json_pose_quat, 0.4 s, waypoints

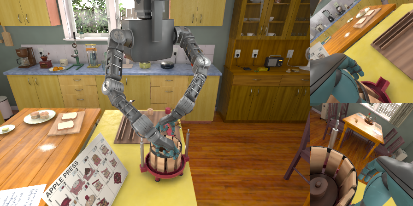R 614 -226 1038, -6 5 -100, 57 82 1, 63, tips 20 8 124, 25 84 125, 6 89 125, -10 40 66. L 453 -130 1045, 2 0 -100, 57 82 1, 63, tips 16 -8 125, 23 -86 126, 6 -86 125, -10 -42 58. Base. Camera 1245 -629 1692, -79 43 -44, 47 88 0
{"right": {"position": [0.614, -0.226, 1.038], "rotation": [0.038, -0.300, -0.953, -0.015], "gripper": 0.063, "thumb": [0.020, 0.008, 0.124], "index": [0.025, 0.084, 0.125], "middle": [0.006, 0.089, 0.125], "ring": [-0.010, 0.040, 0.066]}, "left": {"position": [0.453, -0.130, 1.045], "rotation": [0.011, 0.300, 0.954, 0.004], "gripper": 0.063, "thumb": [0.016, -0.008, 0.125], "index": [0.023, -0.086, 0.126], "middle": [0.006, -0.086, 0.125], "ring": [-0.010, -0.042, 0.058]}, "base": [0.000, 0.000, 0.000]}

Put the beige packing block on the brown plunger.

{"right": {"position": [0.618, -0.229, 1.068], "rotation": [0.037, -0.301, -0.953, -0.015], "gripper": 0.070, "thumb": [0.016, 0.004, 0.124], "index": [0.024, 0.089, 0.126]}, "left": {"position": [0.451, -0.129, 1.075], "rotation": [0.012, 0.297, 0.955, 0.003], "gripper": 0.070, "thumb": [0.015, -0.004, 0.124], "index": [0.023, -0.090, 0.126], "middle": [0.006, -0.089, 0.125], "ring": [-0.010, -0.041, 0.065]}}
